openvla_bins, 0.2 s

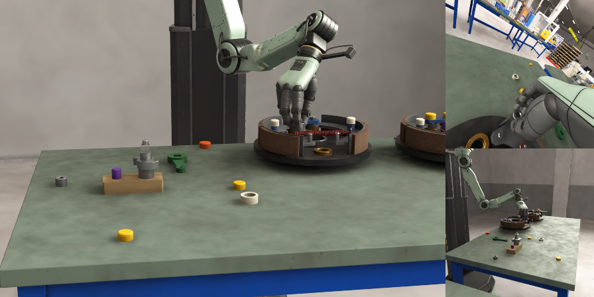R 195 -69 1794, -1 97 25, -62 19 -76, 18, tips 19 36 148, 31 74 150, 8 72 149, -13 52 67. Base. Camera 1349, 0 -97 -26

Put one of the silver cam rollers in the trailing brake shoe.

169 122 140 128 133 129 8 128 128 128 128 128 128 128 128 128 128 128 128 128 128 128
